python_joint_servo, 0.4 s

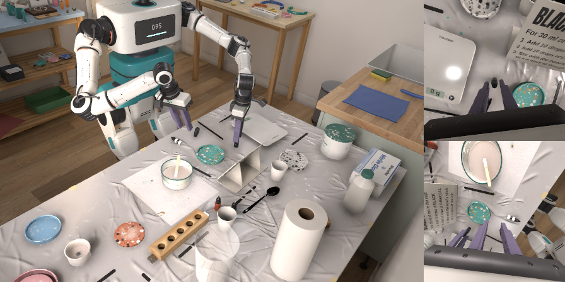R joints 50 33 -42 108 -109 100 132, 455 -106 137, 7 34 -94, -96 -22 -16, 36. L joints 75 15 -80 63 -106 88 -107, 564 98 52, 0 0 -100, 44 -90 0, 30. Torso joints 338. Base. Camera 1276 -854 903, -54 60 -60, 70 71 8
right.servo_j([0.872, 0.574, -0.734, 1.889, -1.911, 1.750, 2.306])
right.gripper.move(0.036)
left.servo_j([1.301, 0.268, -1.396, 1.105, -1.848, 1.540, -1.869])
left.gripper.move(0.030)
torso.move(0.338)
base.move(0.000, 0.000, 0.000)

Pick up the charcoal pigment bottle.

right.servo_j([0.960, 0.396, -0.971, 1.815, -1.922, 1.747, 2.310])
left.servo_j([1.337, 0.278, -1.380, 1.132, -1.827, 1.583, -1.858])
torso.move(0.337)
